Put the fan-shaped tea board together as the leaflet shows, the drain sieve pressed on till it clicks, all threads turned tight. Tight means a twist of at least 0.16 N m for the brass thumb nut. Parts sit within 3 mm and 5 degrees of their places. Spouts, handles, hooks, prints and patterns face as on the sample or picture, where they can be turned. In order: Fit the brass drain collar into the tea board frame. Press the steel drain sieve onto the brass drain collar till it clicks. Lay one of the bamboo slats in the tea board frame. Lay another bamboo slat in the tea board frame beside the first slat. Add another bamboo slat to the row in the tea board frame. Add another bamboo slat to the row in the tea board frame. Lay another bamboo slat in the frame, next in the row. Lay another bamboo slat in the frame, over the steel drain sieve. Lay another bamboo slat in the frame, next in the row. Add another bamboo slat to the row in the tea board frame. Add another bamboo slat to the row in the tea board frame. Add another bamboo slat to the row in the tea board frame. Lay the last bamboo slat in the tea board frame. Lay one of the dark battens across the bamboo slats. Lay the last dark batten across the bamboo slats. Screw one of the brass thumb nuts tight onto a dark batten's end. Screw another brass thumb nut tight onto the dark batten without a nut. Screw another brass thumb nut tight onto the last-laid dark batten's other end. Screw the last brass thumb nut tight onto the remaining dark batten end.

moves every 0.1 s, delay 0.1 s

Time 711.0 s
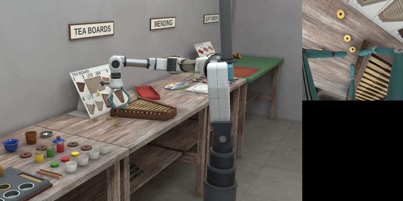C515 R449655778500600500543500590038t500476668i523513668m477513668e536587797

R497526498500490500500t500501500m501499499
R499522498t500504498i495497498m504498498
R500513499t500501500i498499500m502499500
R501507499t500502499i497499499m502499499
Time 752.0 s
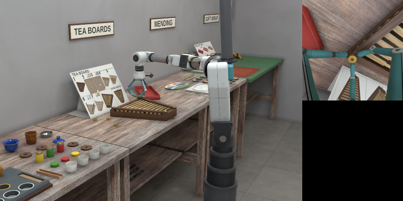C515 R480658856500600500461500408033t500477667i520511667m480512667e556584807

R501498498500430500500
R501498498500430500500
R501498498500430500500
R501498498500429500500
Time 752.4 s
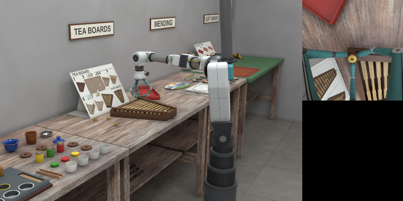C515 R480658856501600500540500408033t500477667i520511667m480512667e556583807

R501498498500429501500
R501498498500430501500
R501498498500430500500
R501498499500430500500
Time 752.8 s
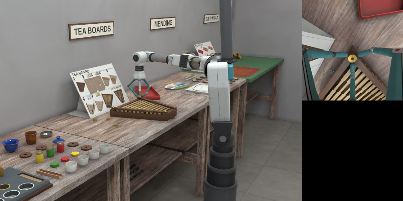C515 R480658856500600500594500466033t500477667i520511667m480512667e556583807

R501498499500429500500
R501498498500429500500
R502498498500430500500
R501498498500430500500
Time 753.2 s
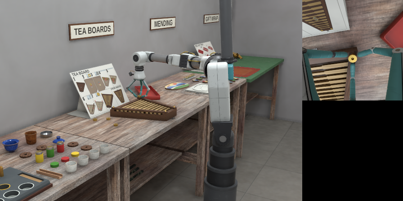C515 R480658856500600500589500546033t500477667i520511667m480512667e556583807

R501498498500430500500
R501498498500429500500
R501498498500429500500
R501498499500430500500
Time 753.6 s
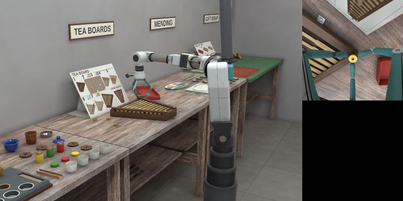C515 R480658856500600500528500596033t500477667i520511667m480512667e556583807

R501498498500430500500
R501498498500433500500
R501498498500452500500
R501498498500474500500
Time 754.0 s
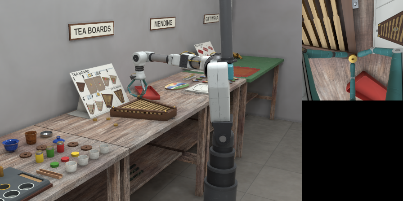C515 R480658856500600500446500584033t500477667i520511667m480512667e557583807

hold
hold
hold
hold
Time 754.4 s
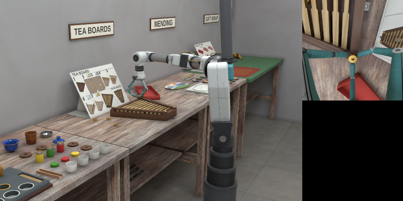C515 R480658856500600500439500580033t500477667i520511667m480512667e557583807

hold
hold
R502499499
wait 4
R501498498500503500500t500504500i496498500m504498500
R501498498500510500500
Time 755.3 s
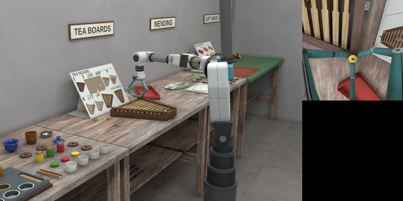C515 R480658856500600500440500580033t500478667i520511667m480512667e557583807

R501498498500528500500t500504500i496497500m504497500
R501498498500547500500t500504500i496498500m504497500
R501499498500561500500t500501500i497499499m502499499
R501499498500568500500t500504497i493497496m505497496
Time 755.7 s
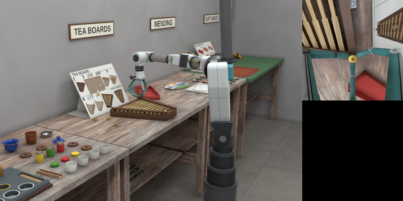C515 R480658856500600500471500596022t500483667i516508668m485509667e556583807

R501499498501570500500t500507495i489494493m510494494
R502498498501570500500t500508495i488494493m510494494
R502497498501570500500i489495494
R502497498500570501500
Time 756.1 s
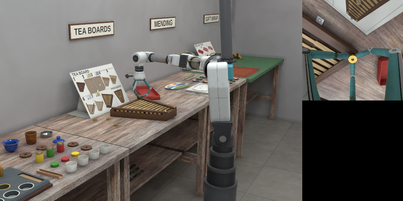C515 R480658856501600500557499582019t500485665i515507666m487508666e556583807

R502497498500570501500e495498499
R502497498501570501500
R502497498501570500500m508494496
R501498498501570500500
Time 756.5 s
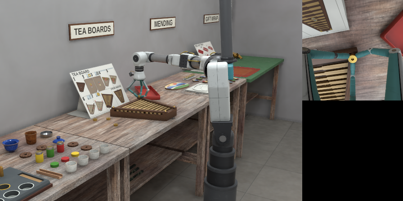C515 R480658856500600500597500525018t500484665i514508666m487508666e556582807

R501498498500571500500t500504499i493497497m504496498
R501497498500571500500
R502498498500571501500i493498497
R502498499501570500500t500505497i491499496m505493497
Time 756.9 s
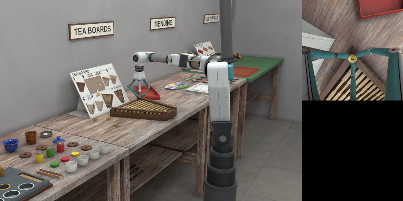C515 R480658856500600500585500447019t500484666i516506667m488510666e556582807

R502498499501570500500t500506496i488499495m505492496
R503498498500568500500t500508495i487500494m506492495
R501498497500556501500t500507496i489502495
R501498497500542500500i489505496m506488495
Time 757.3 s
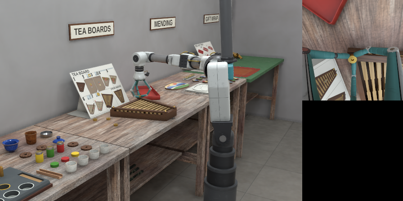C515 R480658856500600500522500402017t500485665i514501665m489511666e556583807

R502498498500486500500m504487495
Ri488507497m504485495
Rm504485495
hold
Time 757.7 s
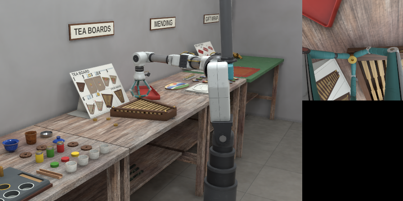C515 R480658856500600500524500403017t500485665i513503665m487510666e556583807

R500498498501498500500
R500497497501501500500t500509495i486503494m510485491
R499497496501506500500t500510495i485503494m511485491
R499496496500511500500m511484491
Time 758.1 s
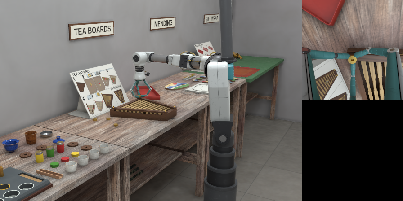C515 R480658856500600500526500403017t500485665i513503665m486509666e556583807

R499496496500517500500i485504494
R498496495500521500500
R498496495501524500500i485505494m510484491
R498496495501523500500
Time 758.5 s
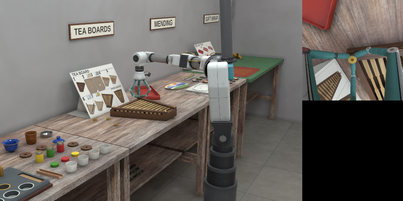C515 R480658856501600500509500400017t500485665i513503665m487510666e556583807

R498496495501518500500i485507494m508483491
R498496495500514500500
R501498497500497500500i484508495m507482492
hold
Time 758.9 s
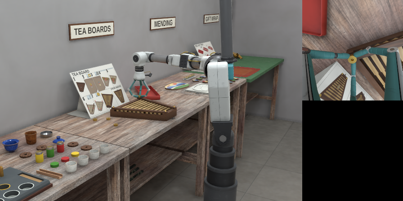C515 R480658856501600500490500400017t500485665i514502665m488510665e556583807

hold
hold
hold
R500497497501506500500
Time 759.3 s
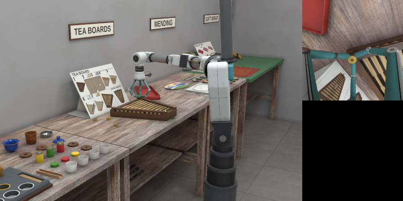C515 R480658856501600500498500400017t500485665i513503665m487510665e556583807

R500497497501513500500
R500497497501519500500
R500497497501523500500
R501497497500524500500
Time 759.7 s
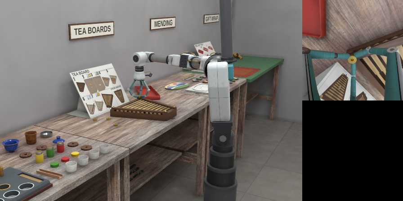C515 R480658856501600500484500401017t500485665i513503666m487510665e556583807

R501498497500524500500
R500498497500518500500
R501498498500497500500
Rt500511494i489503495
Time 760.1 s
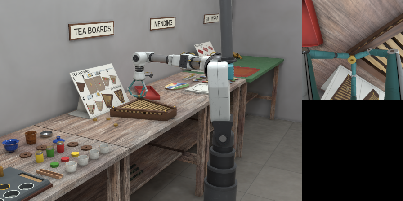C515 R480658856501600500463500407017t500484665i510509666m488511665e556583807

hold
Ri491499496
hold
R502498499500500500500t500509495i493499497m508491494
R501497499500493500500t500503498i497500499m502495498
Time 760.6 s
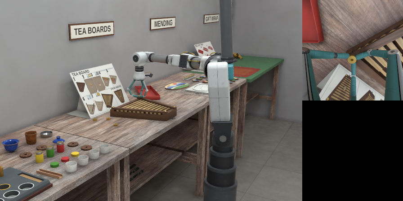C515 R480658856501600500472500404018t500484665i510510666m488511665e556583807

R500497499500487500500t500499500i500501500m500499500
R500497499500488500500t500498500i500501500m498499500
Rt500498500i501501500m498500500
Rt500498500i501501499m497500500
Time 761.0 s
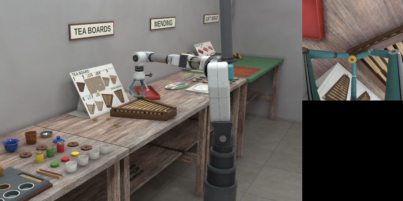C515 R480658856501600500483500402021t500482666i511510666m487512666e555583807

Rt500494501i506503500m494501500
Rt500494501i510504500m492502500
Rt500495501i509502501m494501501
Rt500498501i505500501
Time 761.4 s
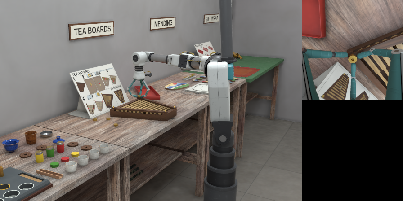C515 R480658856501600500485500401033t500476666i518513666m481513666e555583807

R501493497t500499501
R500486496
R494481489500491500500
R485481477500475500500
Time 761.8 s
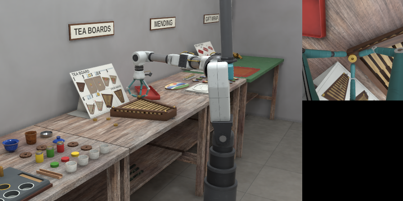C515 R480657856501600500485500401039t500474667i523514667m478514667e555582807

R476485465500460500500
R472490459501451500500
R471494456500448500500
R470496456500447500500
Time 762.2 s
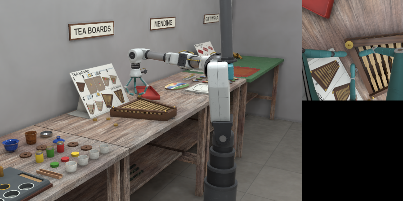C515 R473652847501600501522500402039t500474667i523514667m478513667e554581806

R470497456500446500500
R470498457500446500500
R470498457500446500500
R470498457500446500500
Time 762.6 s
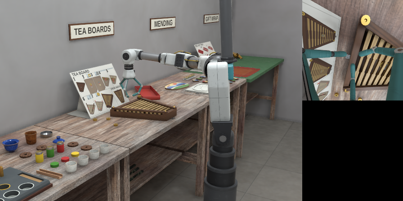C515 R462651831501600502580500440039t500474667i523514667m478513667e547582803

R470498457500446500500
R470498456500446500500
R470499457499447500500
R470499457499447499500
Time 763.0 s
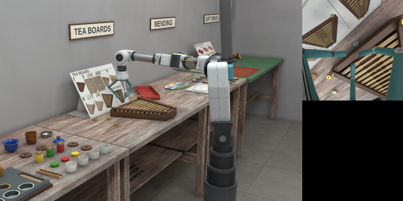C515 R453651818500600502600500490039t500474667i523514667m478513667e541582800

R470499457500446499500
R470498456500446500500
R470498457500446500500
R470498457500446500500
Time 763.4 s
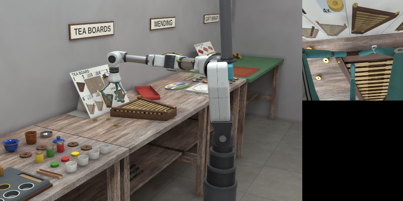C515 R442651804500600502586499550039t500474667i523514667m478513667e532582794

R470499457500446500500
R470499457499446500500
R470500457499446500500
R470502457500446500500
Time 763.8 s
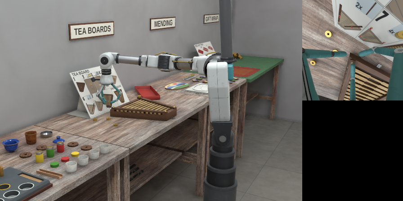C515 R432651790500600501540499591039t500474667i523514667m478513667e522582786

R471507458500446500500
R472514460500446500500
R476521466500455500500
R483528475500471500500
